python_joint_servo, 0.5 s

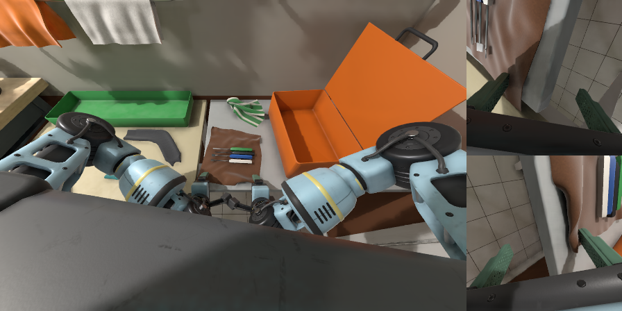R joints 105 11 -130 124 18 -85 35, 386 -36 759, 65 11 -75, 74 14 66, 99. L joints 96 27 -125 131 14 -99 40, 367 144 758, 65 12 -75, -74 -13 -66, 100. Torso joints 415. Base. Head 9 57. Camera 178 11 1308, 53 9 -84, 16 -99 0
right.servo_j([1.835, 0.190, -2.268, 2.156, 0.313, -1.487, 0.610])
right.gripper.move(0.099)
left.servo_j([1.675, 0.480, -2.184, 2.294, 0.238, -1.723, 0.692])
left.gripper.move(0.100)
torso.move(0.415)
base.move(0.000, 0.000, 0.000)
head.move(0.162, 0.999)

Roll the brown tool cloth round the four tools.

right.servo_j([1.818, 0.191, -2.278, 2.189, 0.296, -1.527, 0.626])
right.gripper.move(0.098)
left.servo_j([1.636, 0.453, -2.188, 2.321, 0.221, -1.785, 0.715])
head.move(0.161, 0.999)
